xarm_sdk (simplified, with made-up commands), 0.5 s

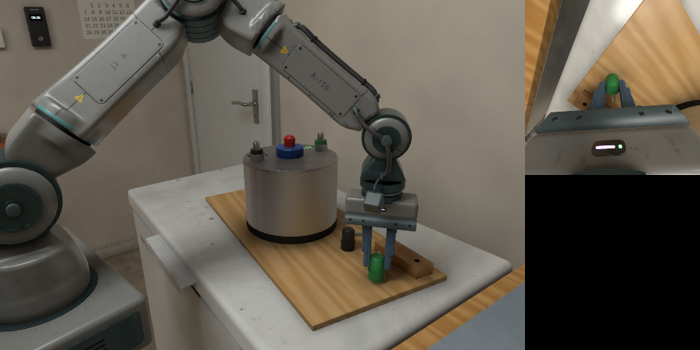R 507 -312 53, 0 0 -100, -44 90 0, 23. Camera -22 -591 416, 65 69 -33, 72 -70 -4
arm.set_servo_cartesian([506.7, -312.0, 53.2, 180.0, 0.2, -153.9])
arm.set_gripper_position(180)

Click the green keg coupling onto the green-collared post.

arm.set_servo_cartesian([526.5, -279.8, 137.0, 180.1, 0.3, -135.8])
arm.set_gripper_position(2)
